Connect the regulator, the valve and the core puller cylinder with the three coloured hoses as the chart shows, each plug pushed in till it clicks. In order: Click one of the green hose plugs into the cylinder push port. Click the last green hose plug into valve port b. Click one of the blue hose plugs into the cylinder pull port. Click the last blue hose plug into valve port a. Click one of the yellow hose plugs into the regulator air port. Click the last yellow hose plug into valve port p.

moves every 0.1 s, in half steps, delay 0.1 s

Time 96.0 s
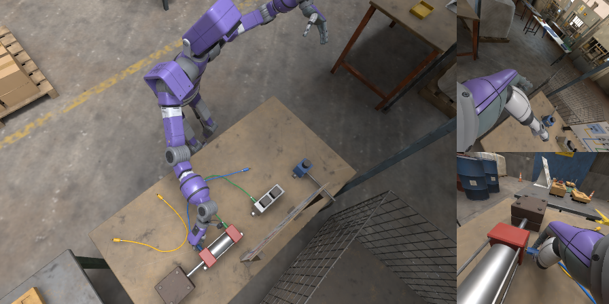C566 R491837278525592471424500435000t508550619i513576627m506546562r490543556e460792374 L614721494492545411406467491096t515512623i521394624m504394625r487393622e567754568

R486502500
R484502501
R483500499499498498500t501502499i500499500
R481502500i500497500
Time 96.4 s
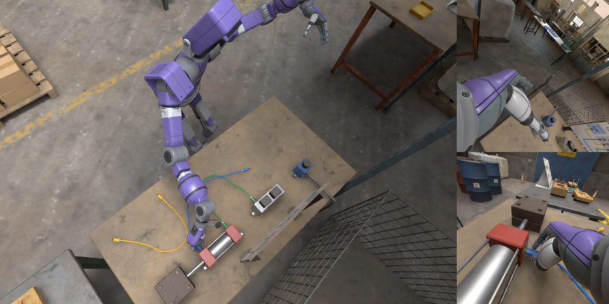C566 R489837278526591469425500434002t510545619i513578626m506546562r490543556e456794375 L614722494492545411406467491096t515512623i521394624m504394625r487393622e567754568

R480502498499500498500t499505498i500496501
Rt498508497i500496501
R488502500t497510496i500497500
Rt497512495
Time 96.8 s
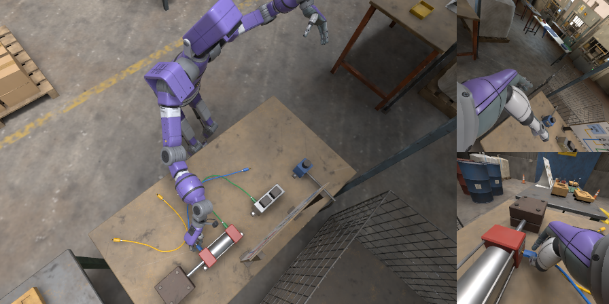C566 R488837278528591469425500433003t512542621i514574627m506546562r490543556e454795376 L614722494492545411406467491096t515512623i521394624m504394625r487393622e567754568

Rt497513494
R489504498t502494503i501489499m500498512r500497510
R483504496t503491503i501488499
R481506496t503491503i501489499
